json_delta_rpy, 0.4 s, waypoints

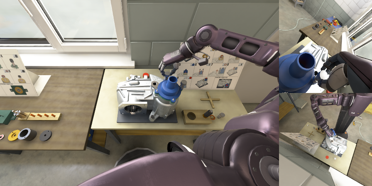R 411 -273 966, 0 0 -100, 43 90 0, 17, tips 12 23 104, 20 53 104, 5 53 104, -9 36 47, -18 35 43. Base. Head -20 57. Camera 116 -28 1348, 52 -19 -83, -34 -94 0

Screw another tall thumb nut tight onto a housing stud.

{"arm": {"position": {"x": 0.0, "y": 0.4, "z": -0.8}, "rotation": {"roll": -0.2, "pitch": -0.1, "yaw": -41.1}, "grip": 0.03, "thumb": {"thumb_x": 1.4, "thumb_y": 17.5, "thumb_z": -5.4}, "index": {"index_x": -1.2, "index_y": -7.3, "index_z": -2.3}, "middle": {"middle_x": -0.2, "middle_y": -7.3, "middle_z": -2.8}, "ring": {"ring_x": -0.2, "ring_y": 0.1, "ring_z": -0.3}, "little": {"little_x": 0.3, "little_y": 0.0, "little_z": 0.1}}, "base": {"forward": -0.2, "left": -0.1, "turn_left": 0.0}}
